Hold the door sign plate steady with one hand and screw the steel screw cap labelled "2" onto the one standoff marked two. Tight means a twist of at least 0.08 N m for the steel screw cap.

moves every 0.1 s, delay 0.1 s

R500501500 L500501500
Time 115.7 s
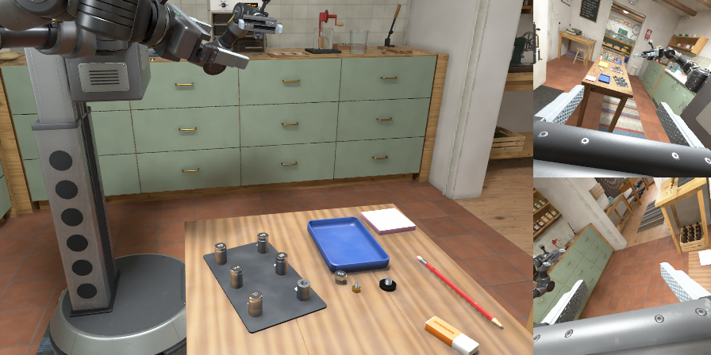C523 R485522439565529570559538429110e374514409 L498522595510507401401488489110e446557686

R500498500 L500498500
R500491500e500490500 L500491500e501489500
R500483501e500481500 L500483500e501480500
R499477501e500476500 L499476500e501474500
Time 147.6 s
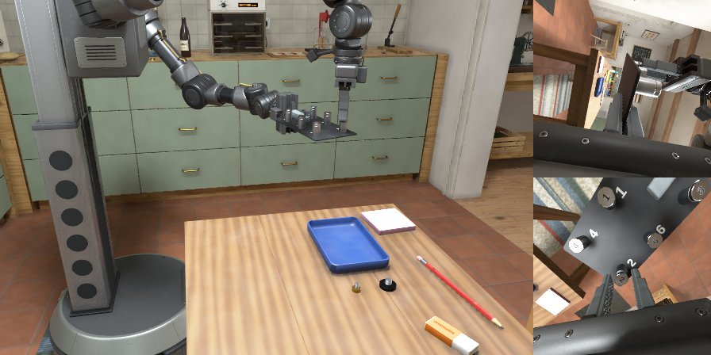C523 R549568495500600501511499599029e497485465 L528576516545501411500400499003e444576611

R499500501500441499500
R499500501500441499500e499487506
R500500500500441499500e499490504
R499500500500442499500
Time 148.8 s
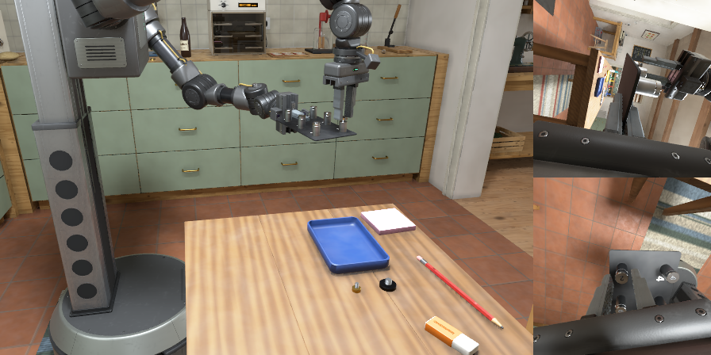C523 R548568495500600501431501427029e496479467 L528576516545501411500400499003e444576611

R499500501500441499500e500499500
R499500501500441499500
R499501500500441499500e500500499
R500501500500442499500
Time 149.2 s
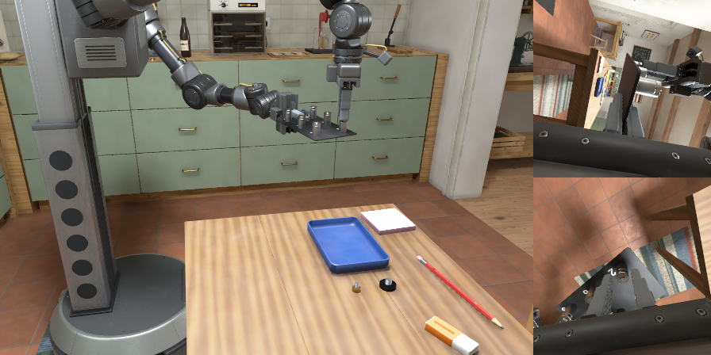C523 R548568495500600501508501400029e496479467 L528576516545501411500400499003e444576611

R500501500500441499500e500499500
R499500501500440499500e500499500
R499500501500441499500
R499500500500442499500e500500500
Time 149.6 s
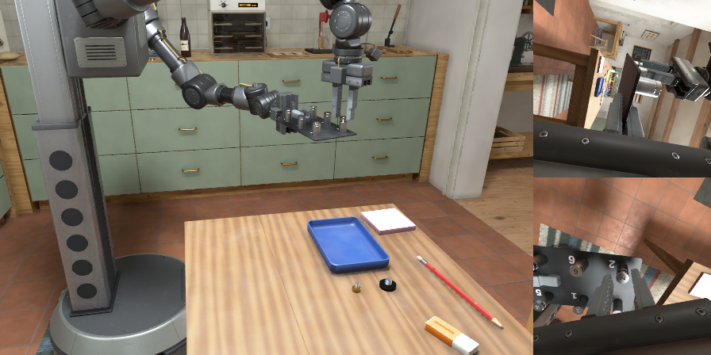C523 R548568495500600501579501439029e496479467 L528576516545501411500400499003e444576611

R499500500500442499500
R499501500500446500472e500502499
R500500500500463500500
R500501500500484500500
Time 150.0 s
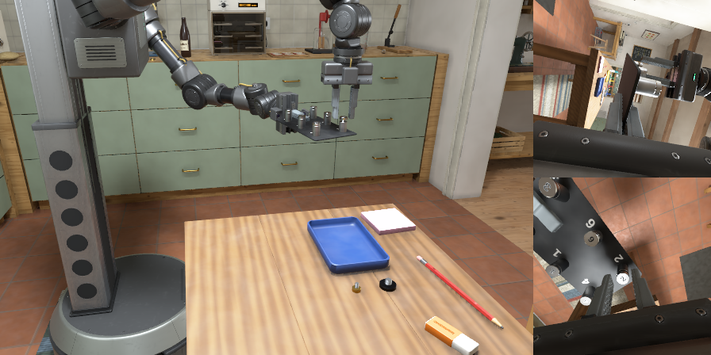C523 R548568495500600501599500512029e496479467 L528576516545501411500400499003e444576611

hold
hold
hold
R499500501
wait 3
R499501500500523500500
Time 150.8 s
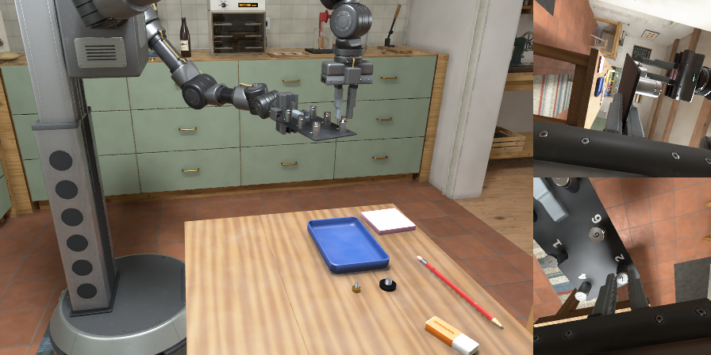C523 R549568495500600501598500519018e496479467 L528576516545501411500400499003e444576611

R499501500500546500500
R499501500500557501500
R499500500500558501500
R499501501500559500500e500502498
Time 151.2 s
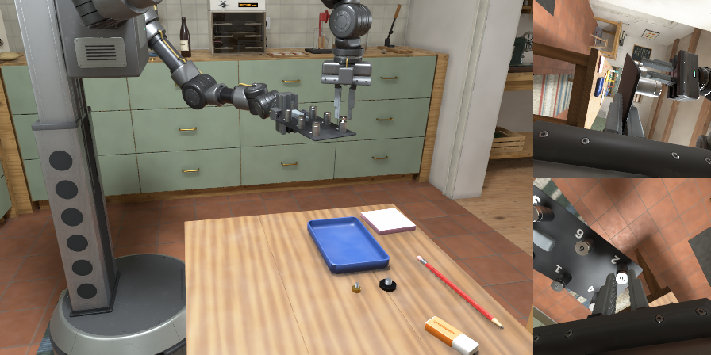C523 R548568495500600501595501469018e496482466 L528576516545501411500400499003e444576611

R499501501500560500500e499498499
R499500501500559501500e499496501
R499500501500559501500
R499500501500558501500e500499500
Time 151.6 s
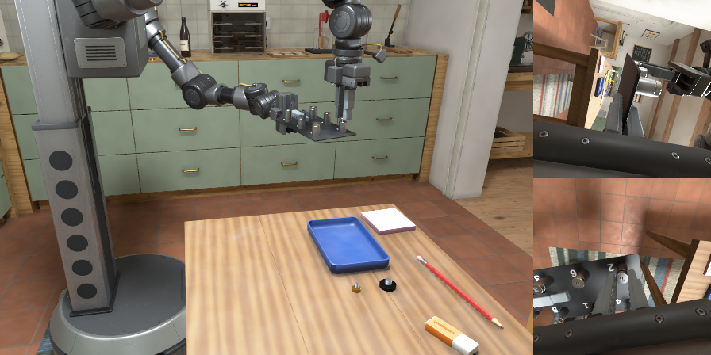C523 R548568495500600501540501408018e497483466 L528576516545501410500400499003e444576612

R499501500500559501500e500499500
R499501500500559501500e499496500
R499501501500559501500e499497500
R499500501500559501500
